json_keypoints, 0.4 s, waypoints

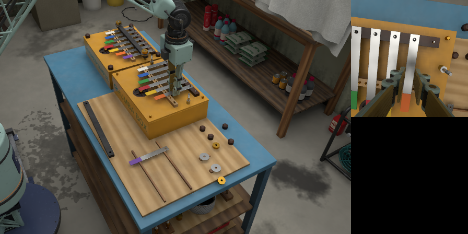R 826 -225 154, 0 0 -100, -1 -100 0, 20. Base. Camera 206 -1215 1072, 39 62 -68, 86 -51 3
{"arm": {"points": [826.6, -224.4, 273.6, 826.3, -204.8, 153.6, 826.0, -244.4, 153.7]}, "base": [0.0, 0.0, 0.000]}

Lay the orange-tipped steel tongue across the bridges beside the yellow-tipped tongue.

{"arm": {"points": [826.4, -224.4, 272.6, 826.0, -197.1, 152.5, 826.1, -252.1, 152.6]}, "base": [0.0, 0.2, 0.000]}
